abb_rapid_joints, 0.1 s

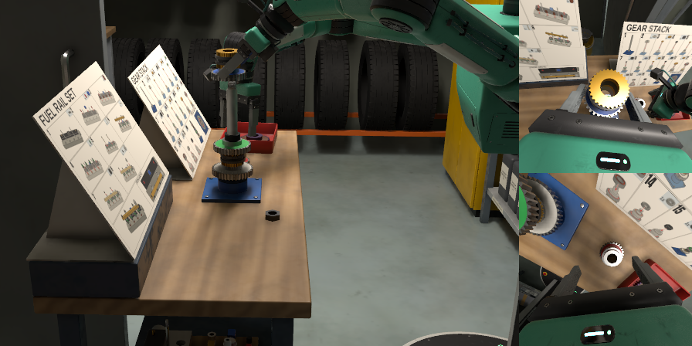R joints 96 20 -102 73 -81 78 3, 710 -76 992, 4 6 -100, 75 -66 -1, 98. L joints 125 34 -116 103 76 -55 -114, 703 126 1191, 69 -13 -71, -18 -98 0, 75. Torso joints 650. Camera 492 1648 1540, 9 -93 -36, -100 -10 1
T_ROB_R: MoveAbsJ [96.2,19.6,-101.5,72.5,-81.5,78.2,3.1], vmax, fine, tool0;
T_ROB_R: g_MoveTo 98.3;
T_ROB_L: MoveAbsJ [125.3,34.1,-116.1,103.2,76.4,-54.9,-113.8], vmax, fine, tool0;
T_ROB_L: g_MoveTo 75.1;
Set_torso [649.7];

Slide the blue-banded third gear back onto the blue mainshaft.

T_ROB_R: MoveAbsJ [94.5,18.2,-103.2,69.1,-81.7,79.8,1.1], vmax, fine, tool0;
T_ROB_L: MoveAbsJ [125.1,31.2,-115.2,103.0,75.6,-55.7,-110.6], vmax, fine, tool0;
T_ROB_L: g_MoveTo 65.0;
